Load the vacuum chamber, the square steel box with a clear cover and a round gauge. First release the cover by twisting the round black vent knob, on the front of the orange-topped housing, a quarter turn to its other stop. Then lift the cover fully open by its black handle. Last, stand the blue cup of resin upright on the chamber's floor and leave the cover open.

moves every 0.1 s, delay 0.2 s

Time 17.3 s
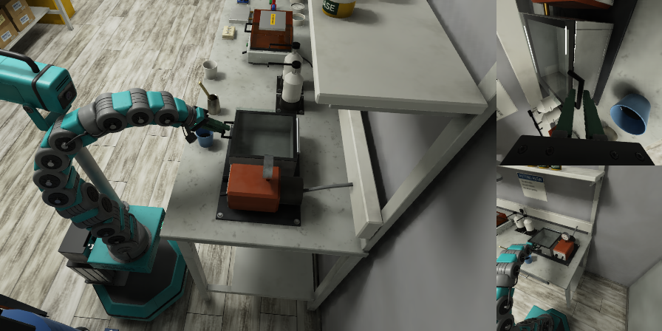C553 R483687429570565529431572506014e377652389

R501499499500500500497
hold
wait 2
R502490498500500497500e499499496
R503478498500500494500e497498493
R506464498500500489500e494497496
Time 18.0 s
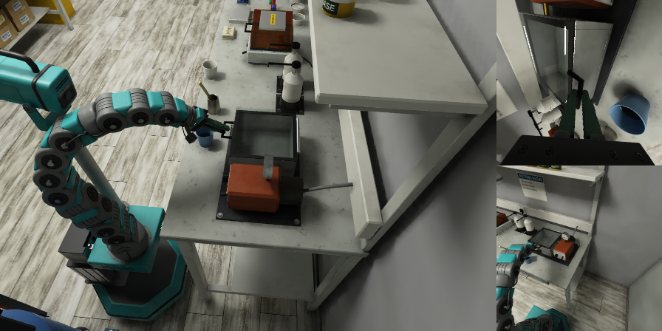C553 R483687429570565529431572506010e377652388

R510453497500500485500
R516446497500500483500
R521443497499500482500
R528445497499500481500
R532447497499500481500
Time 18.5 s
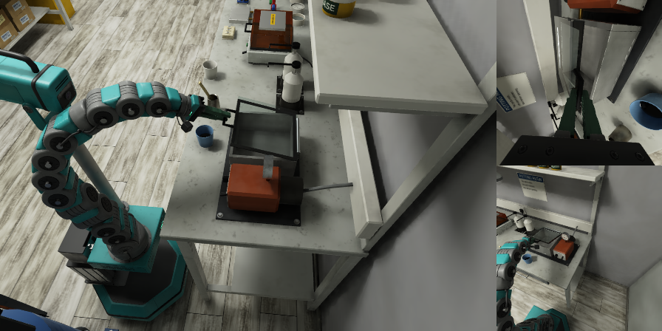C553 R487666429583549528448585504010e376649388

R536451496500500481500
R540453496500500482500
R544458496499500483500
R547461496499501483500
R548468496499501484500
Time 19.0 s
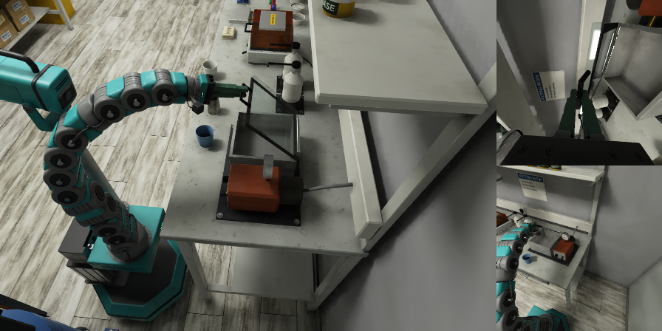C553 R502642427593525527473596502010e385648388

R551471496500500485500
R553476496500500486500
R554481496500501487500
R551487496500501489500
R547491496500501491500
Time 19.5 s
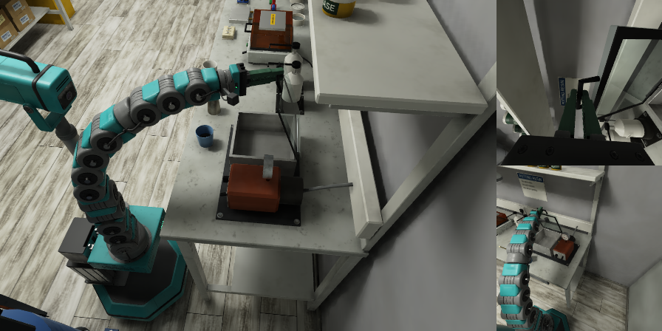C553 R531624425596496527504600500010e413651389

R540495497500500493500
R532498498500500494500
R525499498500501495500
R519499498500501497500
R514500499500500498500
